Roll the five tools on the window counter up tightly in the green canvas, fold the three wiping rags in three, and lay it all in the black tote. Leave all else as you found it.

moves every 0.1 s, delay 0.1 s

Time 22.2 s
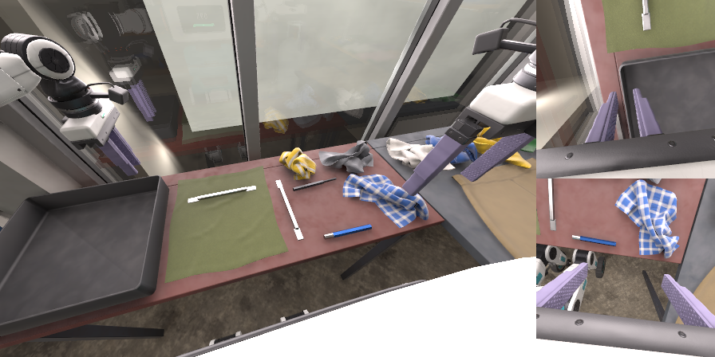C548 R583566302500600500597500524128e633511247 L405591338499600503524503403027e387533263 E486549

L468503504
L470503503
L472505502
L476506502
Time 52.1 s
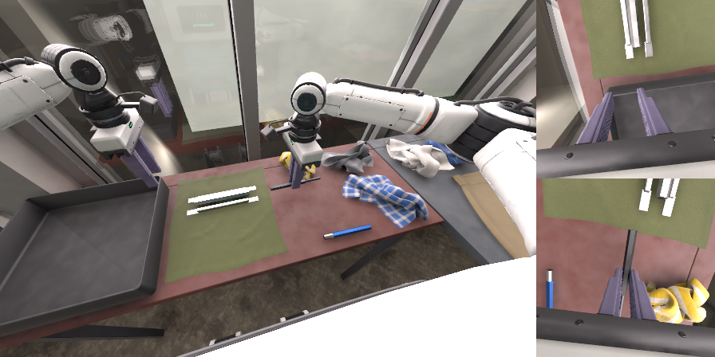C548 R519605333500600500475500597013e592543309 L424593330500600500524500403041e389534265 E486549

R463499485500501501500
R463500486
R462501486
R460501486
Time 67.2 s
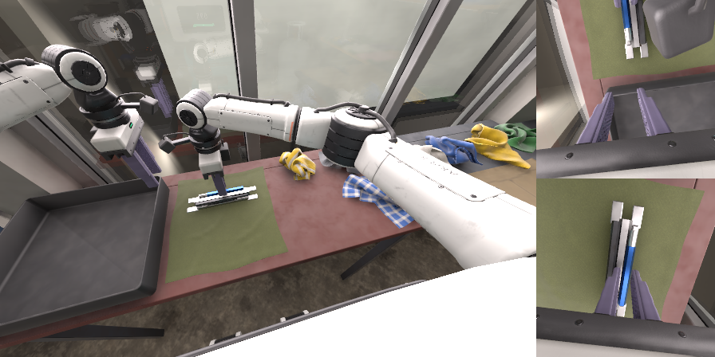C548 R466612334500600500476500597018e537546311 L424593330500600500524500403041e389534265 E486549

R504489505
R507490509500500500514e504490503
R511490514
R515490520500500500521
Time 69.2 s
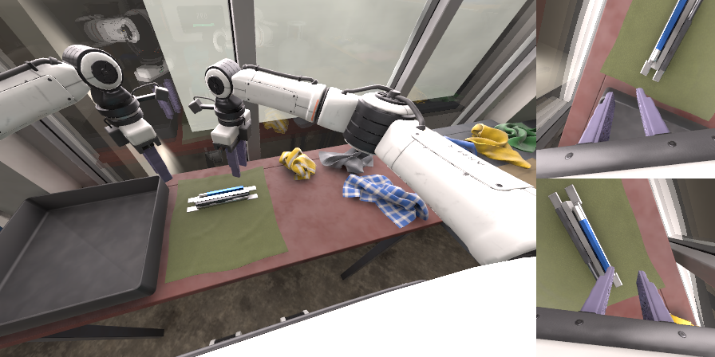C548 R480603348500600500535500594039e547542314 L428594335500600500574500433038e393535268 E486549

R504501503500516500500 L503504506500483500500
R504500503500517500500 L503503506500483500500
R503500503499517500497e501498500 L504503507500483500500
R503501504499517500500 L504504507500483500500
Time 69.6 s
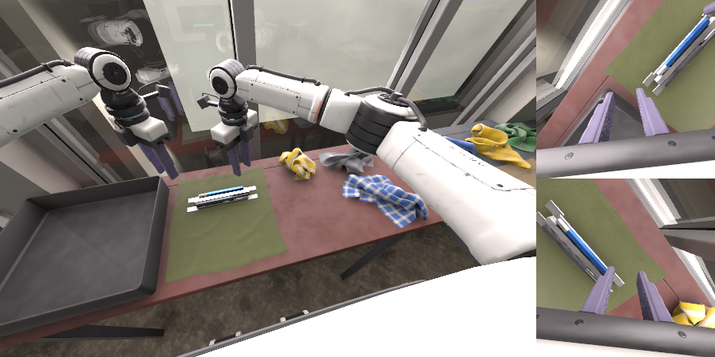C548 R481604349500600500558500582039e548542314 L430596337500600500589500455038e395535271 E486549

R503501504500517500500 L504504507500484500500
R503501504501517500500 L504504507500484500500
R503500504500517500500 L503504507500483500500
R503501504500516500500 L503505507500483500500
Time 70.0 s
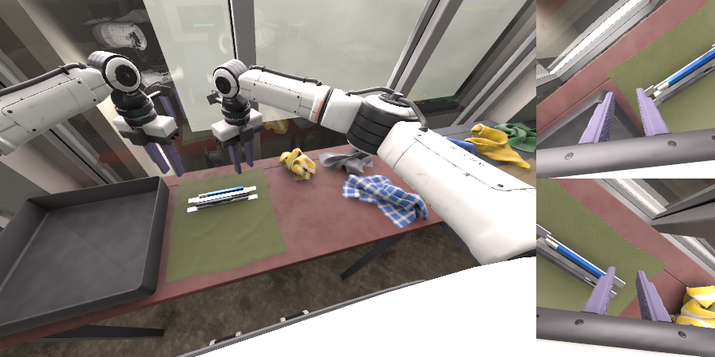C548 R483604351500600500577500564036e549543314 L432598341500600500598500479038e398536273 E486549

R502501504500516500500 L503506507500483500500
R502501504500517500500 L504506507500483500500
R502502505500516500500 L504506507500484500500
R501504508500512500500 L504509509500488500500
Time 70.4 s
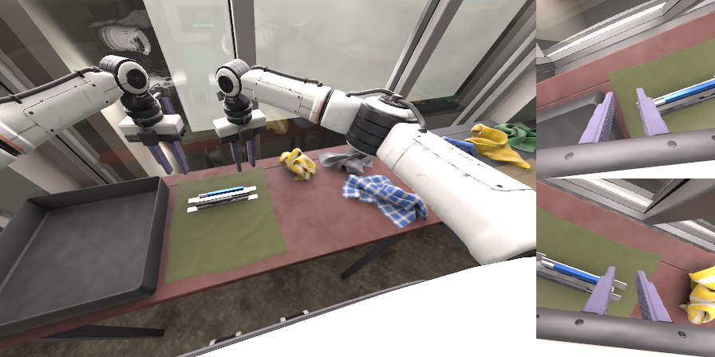C548 R484605353500600500591500542036e549543314 L433601344500600499600500505038e402538275 E486549

R500507511500508500500 L504513511501492500500
R499512514500506500500 L503518511501494500500
R499515515500506500500 L503522511500495500500
R499516513500506500500 L503522510500494500500
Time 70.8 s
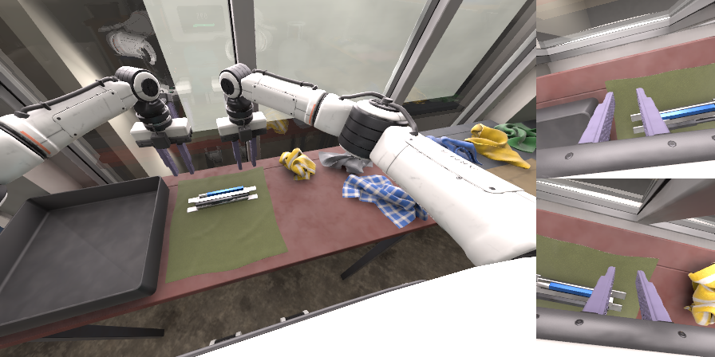C548 R484609358500600500595500530036e545544314 L435607348500600500598500518038e406540278 E486549

R499515510501505500500 L502519507500494500500
R499513506501503500500 L501516503e504505501
R499512502 L500513501e501502500
R500511500 L500511501
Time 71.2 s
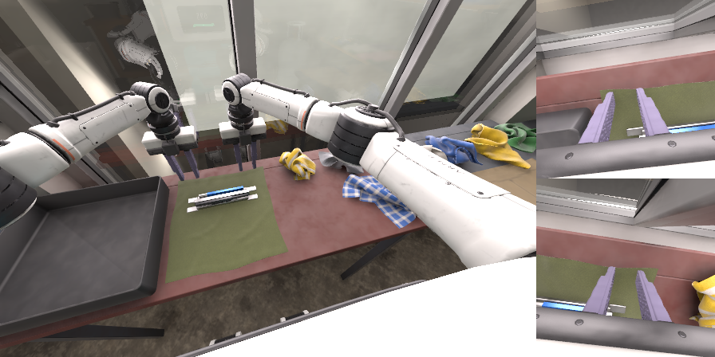C548 R484615361500600500597500524036e541546312 L435615350500600499597500524038e411544280 E486549

R500510500 L500509500
R500508500 L500507500
R500506500 L500506500
R500504500 L500505500
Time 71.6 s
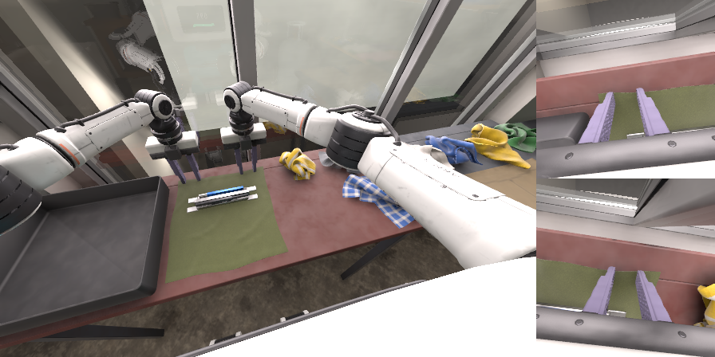C548 R484619361500600500597500524036e540549312 L435619351500600500597500524038e411545280 E486549

R500503500 L500503500500500500497
R500504500 L500503500500500500508
hold
hold
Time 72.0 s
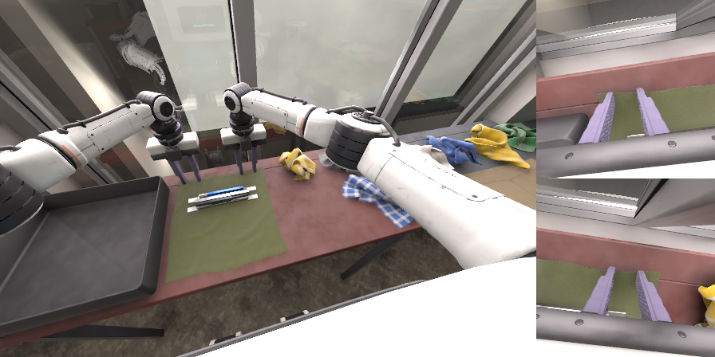C548 R483619362500600500597500524036e540549312 L435619351500600500597500524038e412546280 E486549

hold
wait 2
R499503500500500500494 L501503500500500500495
R498502499500500500490 L502502500500500500490
R497502499 L503502501
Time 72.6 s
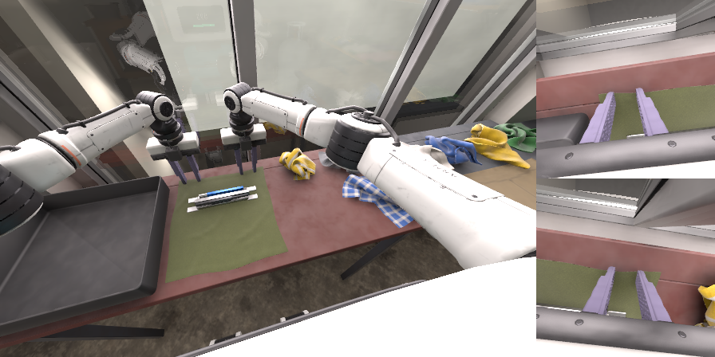C548 R483619362500600500597500524036e540549312 L436619351500600500597500524036e411546280 E486549

R496502499499500500490 L503502501500500500490
R497502500499500500495 L502502500
R497502499500500500490 L502502500499500500490
L502502501499500499490
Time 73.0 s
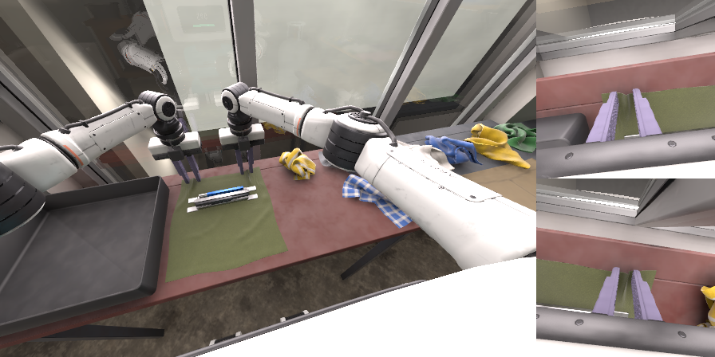C548 R482619361500600500597500524022e538549312 L437619351500600501597500524026e412546280 E486549

R498502500500500500496 L502502501500500499497
L503502501
R497502499500500500494 L503502501500500500493
R495502499500500500494 L505502501500500500493
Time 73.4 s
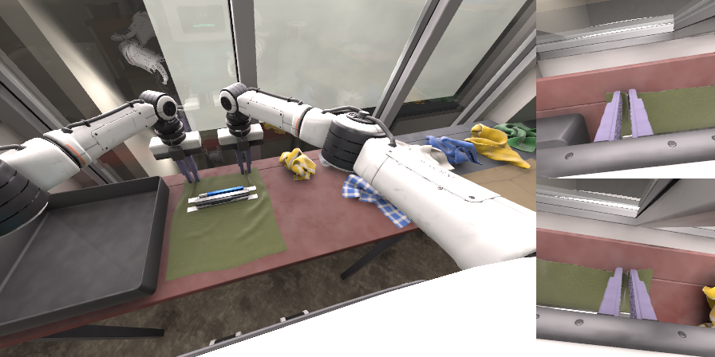C548 R482619361500600500597500524013e538549311 L437619351500600500597500524013e413546281 E486549

R494502498500500500495 L505502501500500500495
R495502499 L504502501
hold
hold
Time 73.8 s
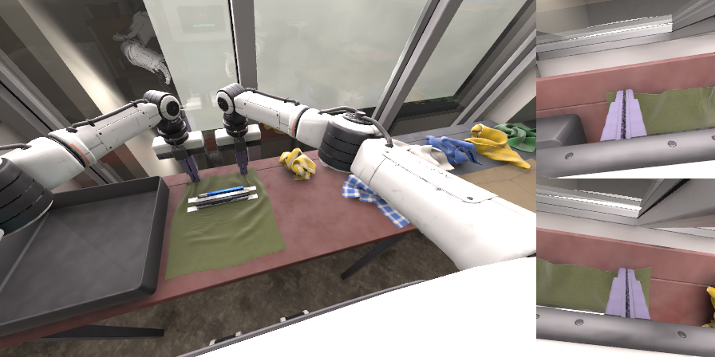C548 R480619361500600501597499524002e536549311 L439619352500600500597500524002e414546281 E486549

hold
hold
hold
R499497500502500501500e509496504 L500497500502500501500
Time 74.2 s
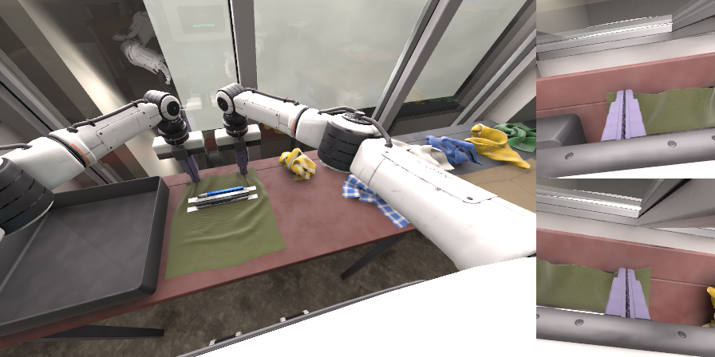C548 R480619361500600500597500524002e536549311 L439619352500600500597500524002e414546281 E486549

R500492499504500502500 L501492499504500501500
R502488497505500502500 L501487497506500501500
R501486495506500502500 L501485495506500501500
R501485494508500502500 L501485494508500502500
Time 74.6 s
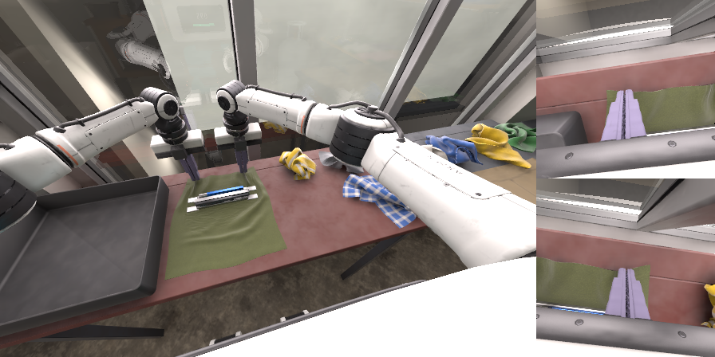C548 R480616360498600506597500524002e543547313 L440616351499600506597500524002e409544279 E486549

R502483492510500502500 L502483492510500503500
R503482489511500503500 L502482489512500503500
R504483487512500503500 L503483486512500503500e476491483
R504485485513500503500 L504485484512500503500e479492484
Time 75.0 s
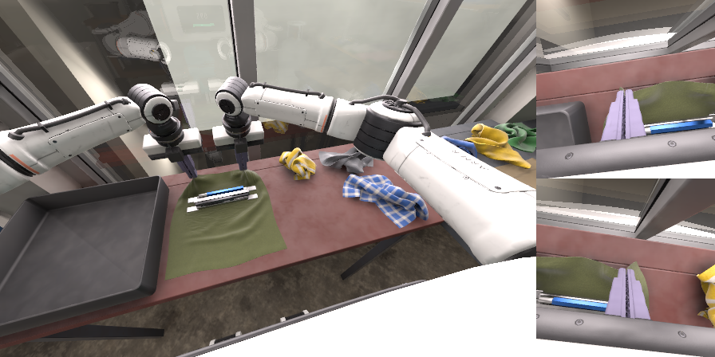C548 R481608356495598521597500524002e554545315 L440608347495598521597500524002e399542273 E486549

R504486483513500503500 L505486483513500504500e482493485
R505489481513500503500 L505490482514500504500
R504491481514500503500 L505492482514501503500
R504497480514500503500 L505498480513501503500
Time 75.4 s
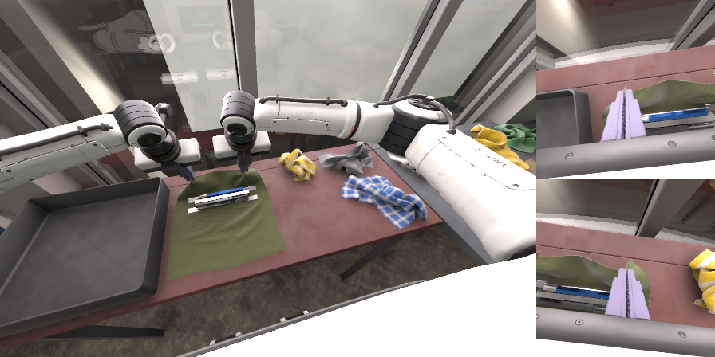C548 R483604349490591541597500524002e564544315 L442604340489591541597500524002e390540266 E486549

R505501481513500503500 L505501481513500504500
R505503482513499503500 L505502482513500504500
R505503483513500503500 L504504483512500503500
R504505484511500503500 L503506485511500503500e498508497
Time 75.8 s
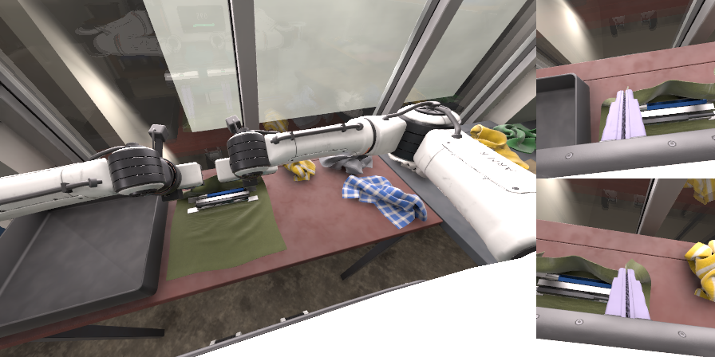C548 R485603341486580559597500524002e568547314 L444603332486579559597500524002e386543261 E486549

R502508486510500502500e496509500 L503508487510500503500
R503509489509500502500e494508499 L503508489510500503500
R502509491509500502500e496509499 L503509490509500503500
R502509492508500502500 L502509492508500502500
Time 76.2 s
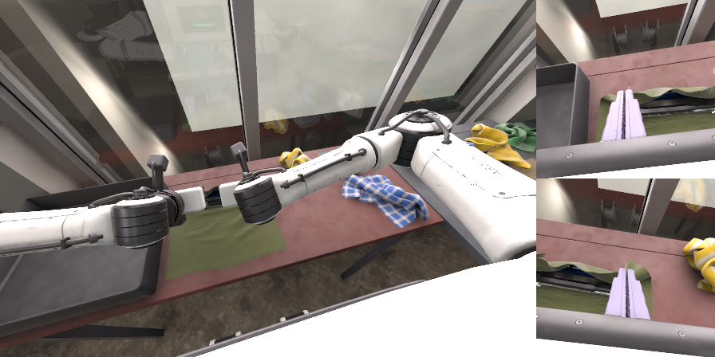C548 R486605334483568571597500524002e567550314 L446605326483568571597500524002e385547260 E486549

R501508494507500502500 L502508494506500501500
R501507496505500501500 L501507495505500501500
R501505497505500501500 L501506497505500502500
R501503498
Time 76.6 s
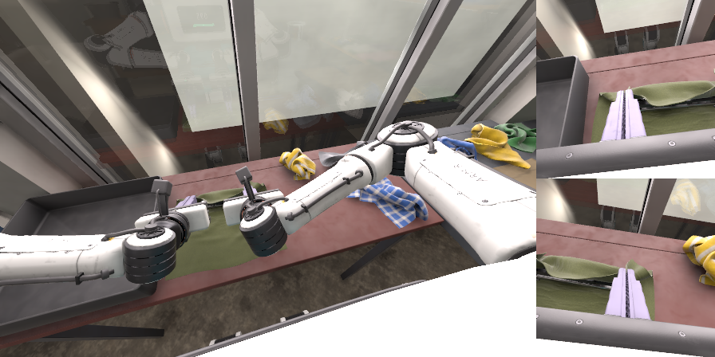C548 R487609332481560578597500524002e565555313 L446609323481560578597500524002e386552260 E486549

L500501500501500500500
hold
hold
hold
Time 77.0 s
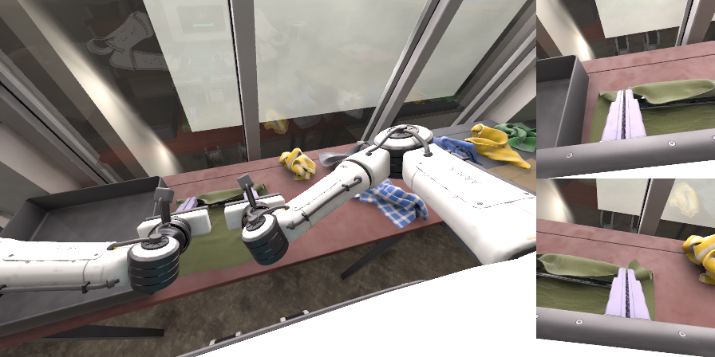C548 R487609331481557579597500524002e565556313 L447609322481557580597500523002e387554260 E486549

R501501497 L501501497
R502501495501500500500 L501502494501500500500
R502502494 L501502493
R501502494 L501502494
R501502494501500500500 L501502494
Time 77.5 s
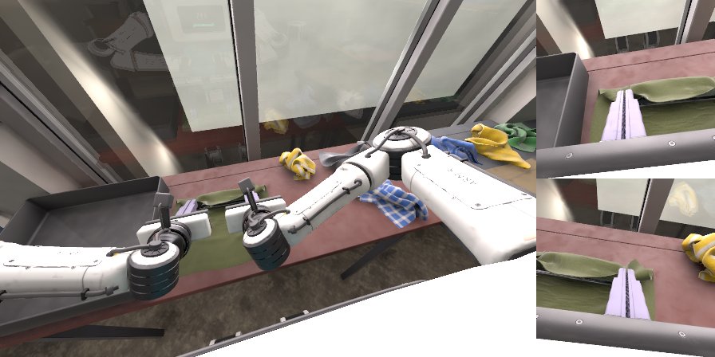C548 R487610330480557580597500524002e564557313 L447610320481557580597500523002e387555259 E486549

R502503494 L502502494501500500500
R502503494 L501503495
R502503495501500501500 L501503495501500501500
R501503495 L501503494
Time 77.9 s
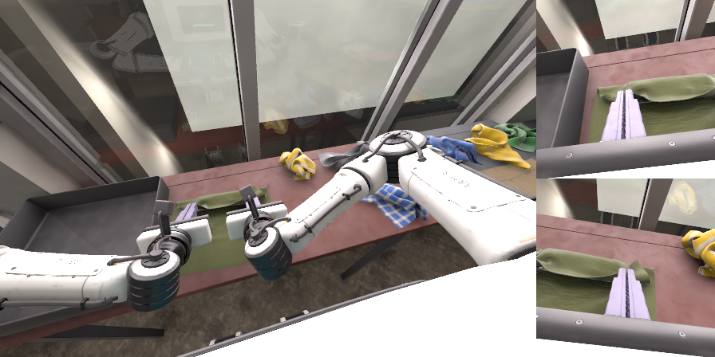C548 R488611327480556581597500524002e563559312 L447611318481556581597500523002e387557259 E486549

R501504495e497501500 L502504494
R501504495 L502504495501500500500
R502503495501500500500 L501504496
L501502497e502500502
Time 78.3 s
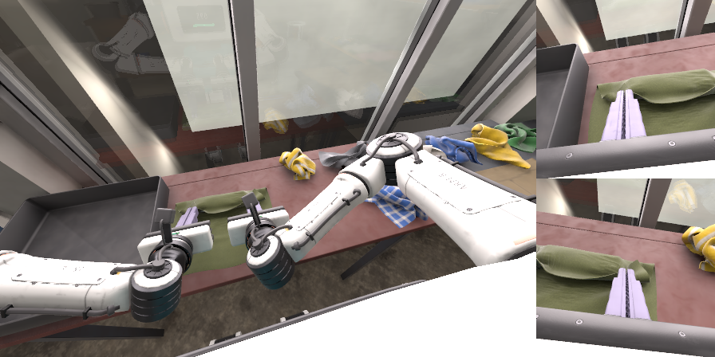C548 R489612325480555581597500524002e563560312 L448612316480555581597500523002e388559259 E486549

R500501499
hold
hold
hold
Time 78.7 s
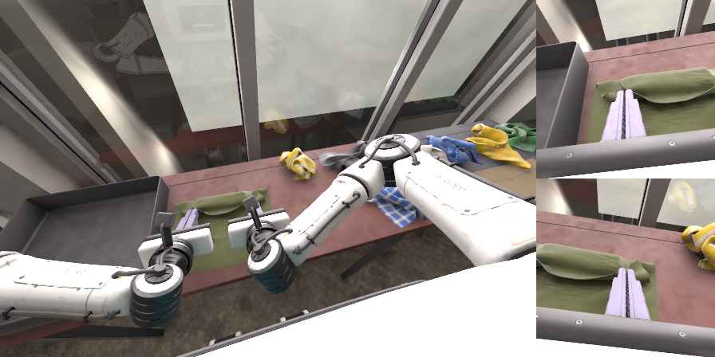C548 R489613324480554582597500524002e562560312 L448613315480555581597500523002e388559259 E486549

hold
hold
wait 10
R501502498500500500514 L500502498500500500514
R501503496500500500517 L501503496500500500517
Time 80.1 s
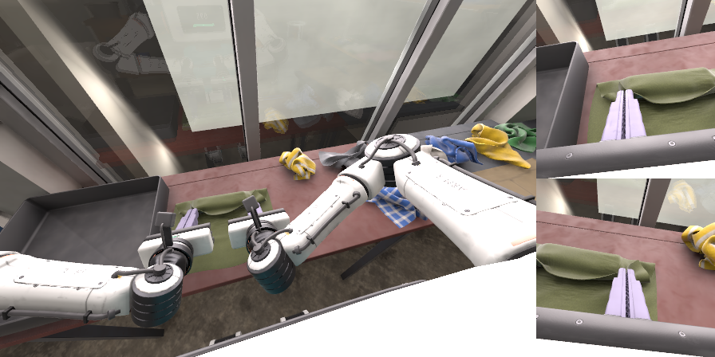C548 R489613324480554582597500524002e562560312 L448613315480555581597500523002e388559259 E486549

R501502494 L502502495
R502501493500500500520 L502501494500500500520
R502500493 L501500493
R502499493500500499507 L501500492
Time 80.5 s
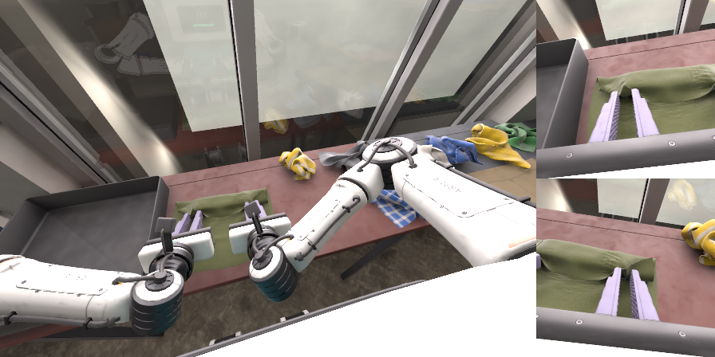C548 R490614321480554582597500524022e562562311 L449614312480555581597500523022e389560259 E486549

R502498492499500499500 L502499492499500500500
R502497492498500500500 L502496492498500500503
R502494492497500500500e498496501 L502493492498500499500
R502492492498500499500 L502492492498500499500
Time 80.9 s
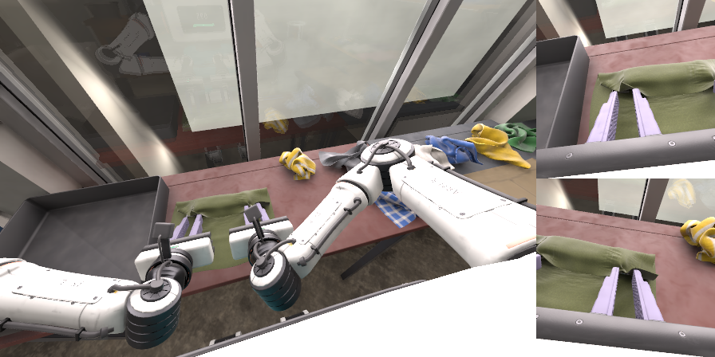C548 R490613318480556580597500524023e561563311 L450612309481556580597500523025e389561259 E486549

R501494495 L501495495
hold
hold
hold
hold
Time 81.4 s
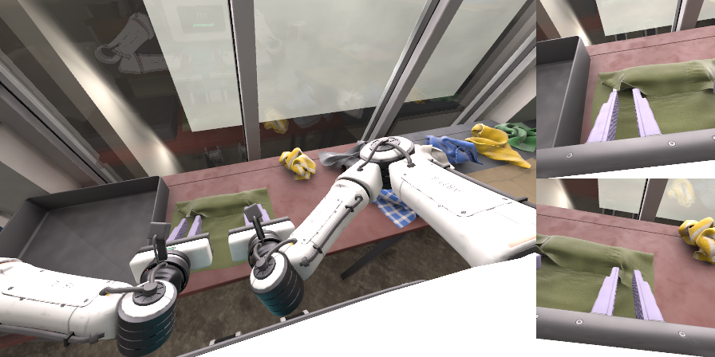C548 R491611316480557580597500524023e560561311 L450611307481557580597500523025e389560259 E486549

R500497501497496496504 L499497500496504503503
R501494502495492491506 L499494501492508506504e493478501
R501493502495490490500 L499492501490509507500
R501493502495490490500 L498493501490509507507
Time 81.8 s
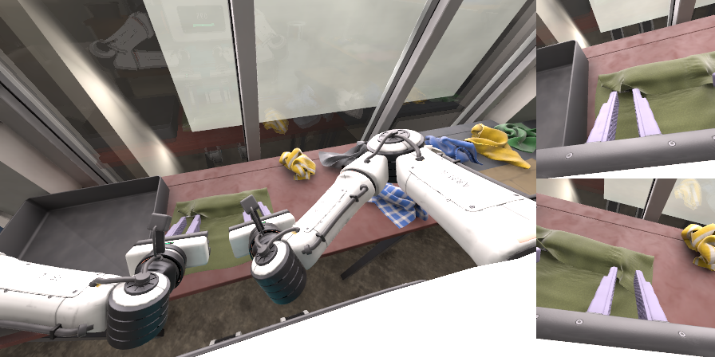C548 R491609317479562575595493532029e562558312 L450609307483562577599507515028e387556259 E486549

R501494502494490489500 L498494502490510506500
R500493503494491489504 L499494502490510506500
R500494503495491490500 L499494502490509506500
R500495503495490490500 L499494503490509507504
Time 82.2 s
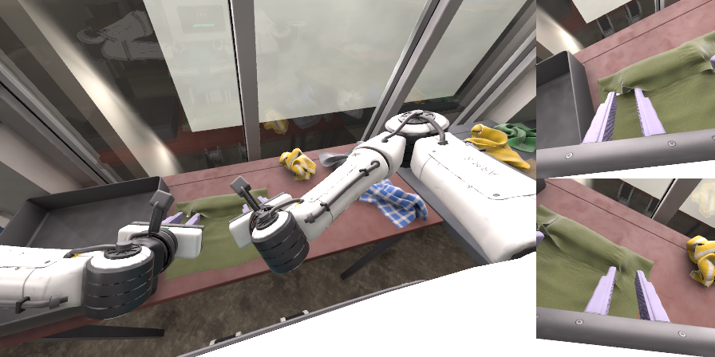C548 R491606318480572567587482546033e567550314 L449607308487572568598518499032e384547258 E486549

R500495503494490489500 L499495503490510507500
R499495503494491489504 L499495503490510506500
R499496503495491490500 L499496503490509506500
R499497503495490490500 L499496503491509506504
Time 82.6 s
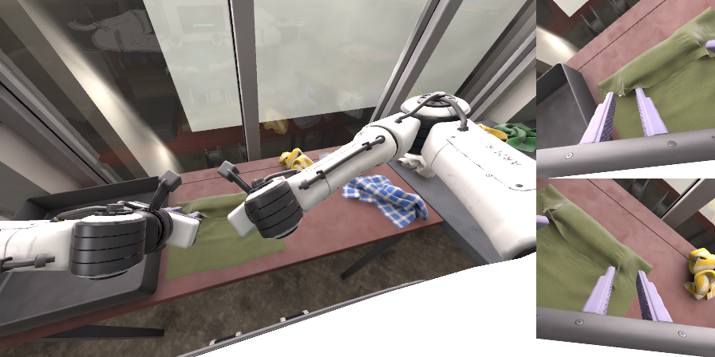C548 R491604319483580557575473560037e569543315 L448604309489580559594527481036e383539258 E486549

R499498503495490490500 L500498503491510506500
R499499503495490490508e498494500 L499499503490510506506e504485504
R499500504494489492500e503489501 L499499504491512505500
R499500504493488493506 L500500504491514503505
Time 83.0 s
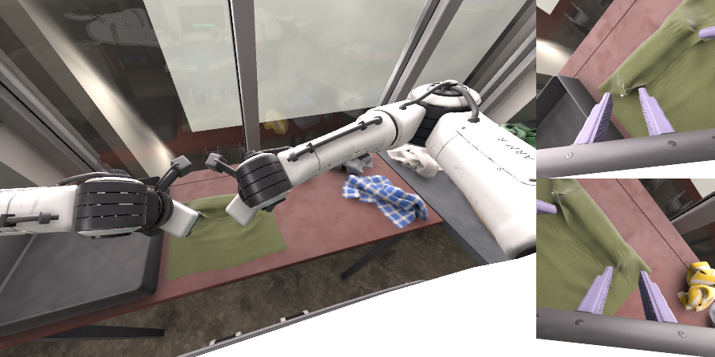C548 R491604320487587548560468573045e569539315 L448604311489587548587532463046e384533259 E486549

R498499504493487494500 L500500504491514502500
R498500504493487495505 L499499505492514502506
R497500504493487495500 L500500505492514501500
R496500504493486495506 L501500506492515501506
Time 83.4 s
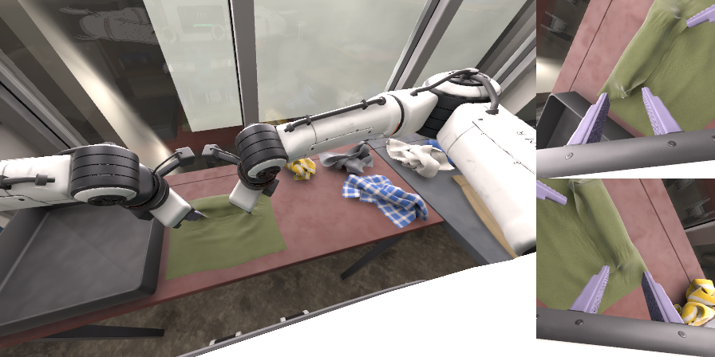C548 R490603322487593536542473587056e571534315 L448603313495592538576528441057e383530258 E486549

R496500504494486495500 L501500506492515502500
R496500504494487495506 L501500506491514502505
R496500504493487494500 L502500507491514502500
R495500505493487494505 L502500507492515502506
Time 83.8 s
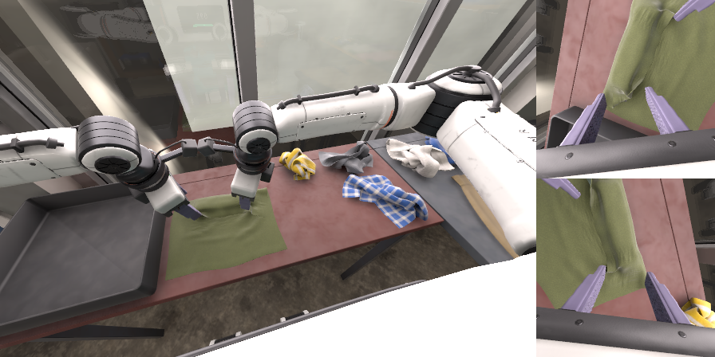C548 R488603324488597523521480596068e571534315 L449603315500597525560520423068e384529259 E486549

R495501505493487495500 L501500507492515502500
R495501505493486495506 L502500507492514502505e512496512
R494500505494486495500 L502500508492514502500
R494500505494487495505 L502500509492515502506
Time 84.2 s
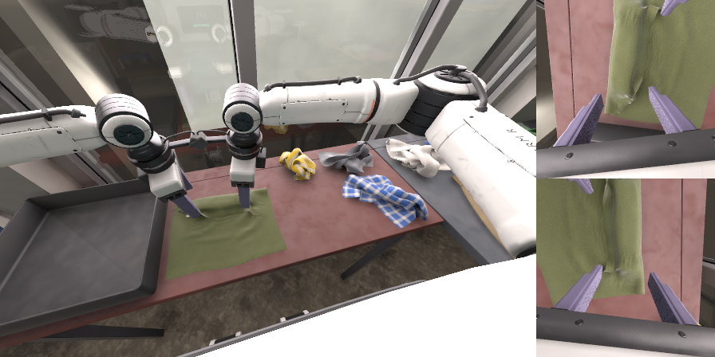C548 R486603326493599510499490599079e566534315 L450603319501599513541511409079e389528264 E486549

R494500505494487494500 L502500508491515501500
R494500505494488495500 L502500508492513502500
R496500503496492497500 L501500505496508501500
L501500502499503500500
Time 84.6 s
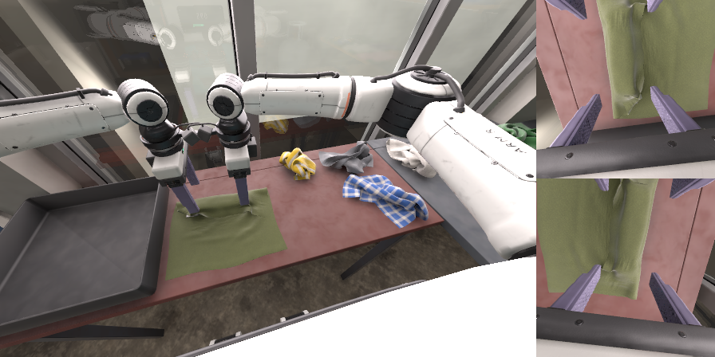C548 R483603328500600500480500598084e558534315 L451603322500600500521500402085e395528270 E486549

hold
hold
hold
hold
R498508501500501500495e497501500 L502508501500501500495
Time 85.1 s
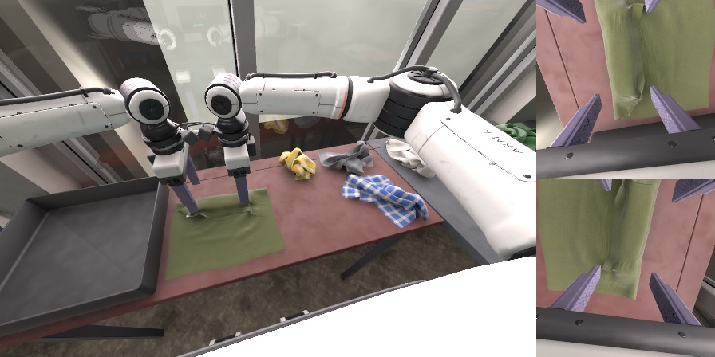C548 R483603328500600500479500598084e557534316 L451603322500600500520500402085e396528271 E486549

R496516501500502500500e495505500 L504516503
R496518501500502500494e496506500 L505519503500501500494
R497516501500501500495e497507500 L503516502500501500500e502506502
R499514500 L501513501500501500494
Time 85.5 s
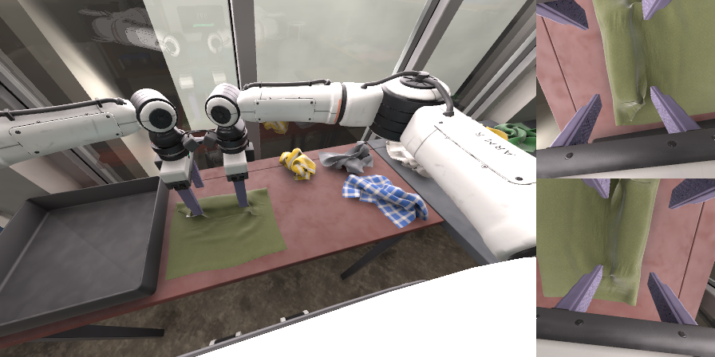C548 R482609328500600500481500598078e556536315 L452609323500600500519500402080e398531272 E486549

R499512500 L501513500
R500511500 L501512500
R500511500 L500510500
R500510500 L500510500
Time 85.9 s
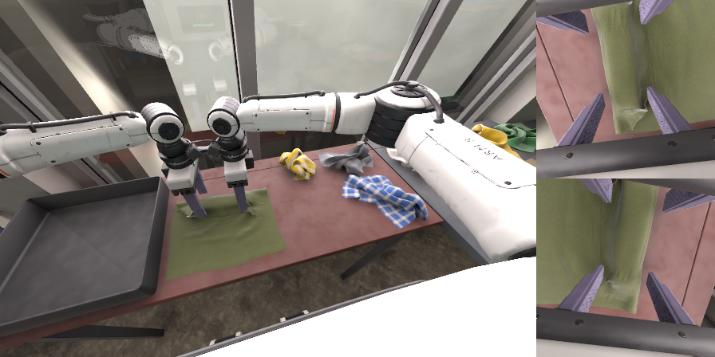C548 R481615329500600499482501598074e555539315 L452615323500600499518499402074e398534273 E486549

R500508500501500500497 L500509500
R500506500 L500506500
R500504500 L500503500
R500502500
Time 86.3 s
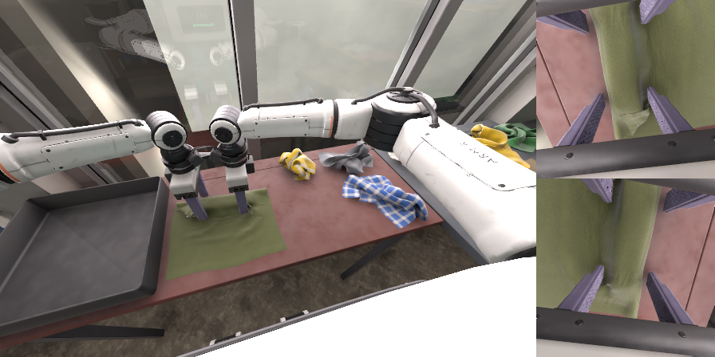C548 R482618329500600500482500598071e555541315 L452618323500600500518499402074e399536273 E486549

hold
R500500500500500500494 L500500500500500500494
hold
R500500500500500500494
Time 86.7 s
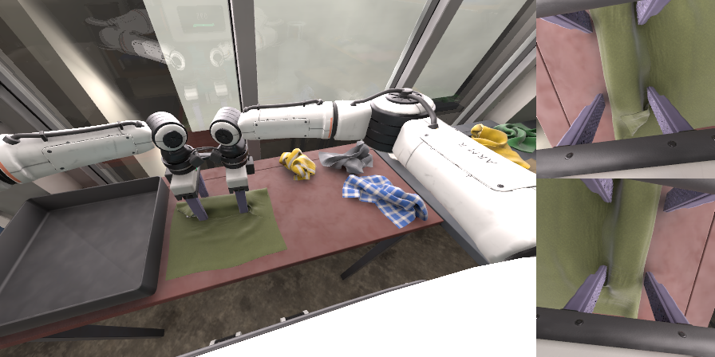C548 R481619329500600500482500598065e555541315 L452619323500600500518500402074e399536273 E486549

L500500500500500500494
R500500500500500500494
L500500500500500500494
R500500500500500500494
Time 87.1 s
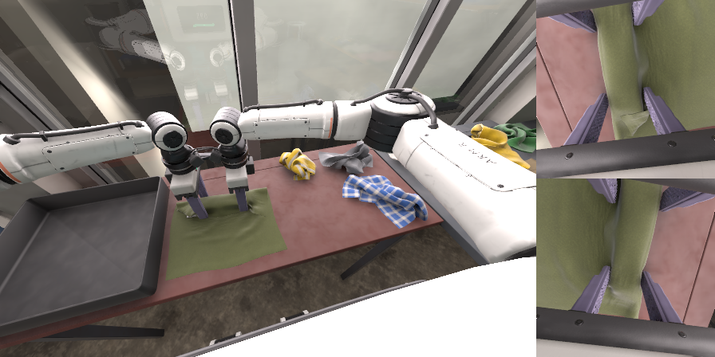C548 R481619329500600500482500598054e555541315 L452619323500600500518500402062e399536273 E486549

L500500500500500500494
R500500500499500500494
L500500500500500500494
R500500500500500500500
